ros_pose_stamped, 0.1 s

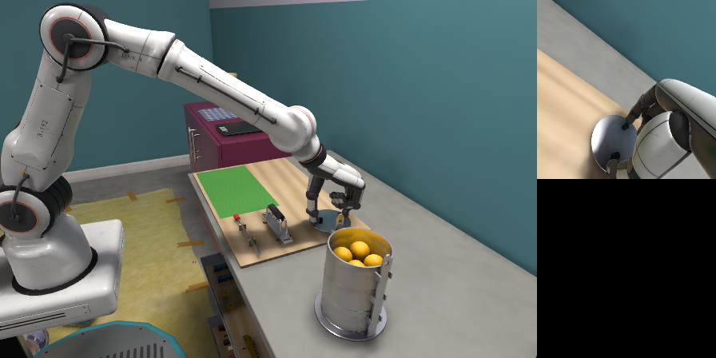R 727 -58 39, 0 0 -100, 100 10 0, 47, tips 21 19 177, 21 113 178, 9 62 105, -14 57 94, -30 55 85. Base. Camera 348 -704 508, 27 85 -45, 95 -30 0
pose: {position: {x: 0.7274, y: -0.0578, z: 0.0387}, orientation: {x: 0.672, y: 0.740, z: 0.001, w: 0.001}}
gripper: {position: 0.0469}
thumb: {thumb_x: 0.0213, thumb_y: 0.0193, thumb_z: 0.1765}
index: {index_x: 0.0210, index_y: 0.1131, index_z: 0.1776}
middle: {middle_x: 0.0088, middle_y: 0.0618, middle_z: 0.1054}
ring: {ring_x: -0.0140, ring_y: 0.0574, ring_z: 0.0938}
little: {little_x: -0.0304, little_y: 0.0554, little_z: 0.0848}
base: {forward: 0.0000, left: 0.0000, turn_left: 0.000}

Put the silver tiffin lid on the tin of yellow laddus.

pose: {position: {x: 0.7273, y: -0.0578, z: 0.0369}, orientation: {x: 0.672, y: 0.740, z: 0.000, w: 0.001}}
gripper: {position: 0.0293}
thumb: {thumb_x: 0.0212, thumb_y: 0.0272, thumb_z: 0.1766}
index: {index_x: 0.0219, index_y: 0.1057, index_z: 0.1777}
middle: {middle_x: 0.0088, middle_y: 0.0618, middle_z: 0.1044}
ring: {ring_x: -0.0140, ring_y: 0.0574, ring_z: 0.0928}
little: {little_x: -0.0301, little_y: 0.0554, little_z: 0.0846}
